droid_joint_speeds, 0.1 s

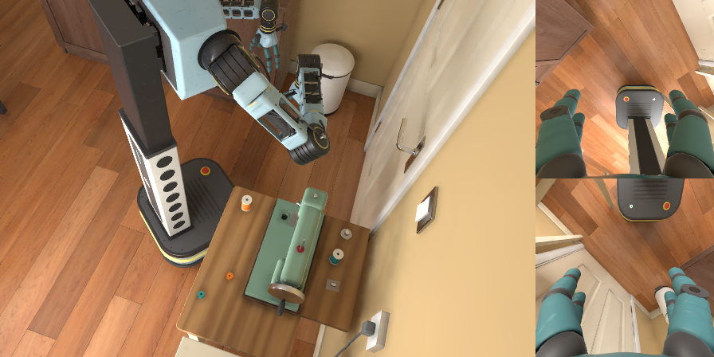R joints 32 46 -59 115 50 -91 -32, 374 -170 157, 0 0 -100, 0 100 0, 112, tips 19 -66 131, 19 66 131, -19 66 131, -19 -66 131. L joints 23 21 -40 94 31 -98 129, 437 137 121, 0 0 -100, 0 -100 0, 112, tips 19 66 131, 19 -66 131, -19 -66 131, -19 66 131. Torso joints 791. Base. Camera -312 -855 1308, 33 38 -86, 83 -54 8

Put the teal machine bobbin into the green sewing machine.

[-0.28, 0.33, 0.05, 0.29, -0.13, 0.21, 0.29, 0.04, 0.000, 0.060, 0.000, 0.000, -0.060, 0.000, 0.000, -0.060, 0.000, 0.000, 0.060, 0.000, 0.00, 0.00, 0.00, 0.00, 0.00, 0.00, 0.00, 0.00, 0.000, 0.000, 0.000, 0.000, 0.000, 0.000, 0.000, 0.000, 0.000, 0.000, 0.000, 0.000, 0.000, 0.000, 0.000, 0.00]
